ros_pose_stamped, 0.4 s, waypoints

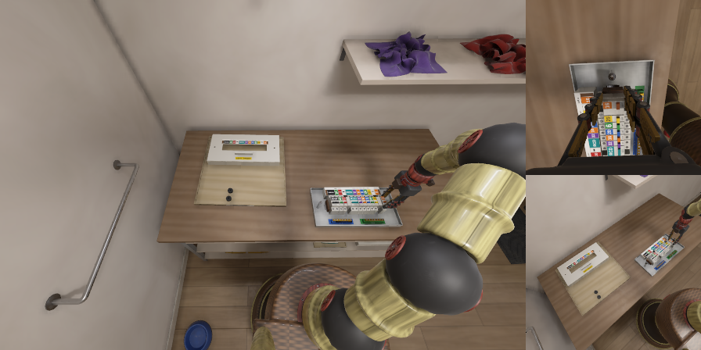R 505 -346 907, -1 2 -100, -100 -8 1, 44. Base. Camera 47 192 1760, 54 5 -84, 8 -100 0
pose: {position: {x: 0.5049, y: -0.3465, z: 0.9067}, orientation: {x: -0.736, y: 0.677, z: 0.010, w: 0.004}}
gripper: {position: 0.0436}
base: {forward: 0.0000, left: 0.0000, turn_left: 0.000}

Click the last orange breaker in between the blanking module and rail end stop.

pose: {position: {x: 0.5041, y: -0.3449, z: 0.8851}, orientation: {x: -0.736, y: 0.677, z: 0.009, w: 0.004}}
gripper: {position: 0.0335}
base: {forward: -0.0001, left: 0.0000, turn_left: 0.000}
